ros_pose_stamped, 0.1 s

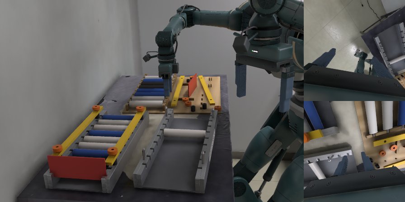R 414 -206 118, 0 0 -100, -39 -92 0, 41. L 355 459 309, -1 0 -100, 35 -93 0, 110. Base. Camera 708 1145 590, -15 -93 -35, -98 19 -6
right_pose: {position: {x: 0.4144, y: -0.2056, z: 0.1180}, orientation: {x: 0.980, y: -0.199, z: -0.002, w: 0.000}}
right_gripper: {position: 0.0414}
left_pose: {position: {x: 0.3550, y: 0.4586, z: 0.3093}, orientation: {x: -0.984, y: -0.180, z: 0.003, w: 0.000}}
left_gripper: {position: 0.1100}
base: {forward: 0.0000, left: 0.0000, turn_left: 0.000}

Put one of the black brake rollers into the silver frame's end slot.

right_pose: {position: {x: 0.4126, y: -0.2619, z: 0.1180}, orientation: {x: 0.981, y: -0.195, z: -0.002, w: 0.000}}
left_pose: {position: {x: 0.3550, y: 0.4585, z: 0.3094}, orientation: {x: -0.984, y: -0.180, z: 0.003, w: 0.001}}
base: {forward: -0.0002, left: 0.0000, turn_left: 0.000}
